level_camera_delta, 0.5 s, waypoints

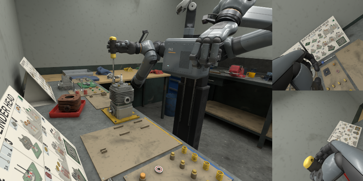R -112 6 777, -46 3 -89, -89 -1 46, 25, tips 17 25 123, 25 67 125, 6 67 125, -14 65 121. L 202 62 441, 0 100 0, 77 0 64, 6, tips 17 -30 108, 25 -62 109, 6 -44 75, -13 -40 66. Base. Camera 379, 1 29 96, 100 -4 0

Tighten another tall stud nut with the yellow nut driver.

R502490493500492498485t507544479i498472489m500486494r500491497 L501500500500500500499t500500500i500501500m500501500r500500499 B500500500
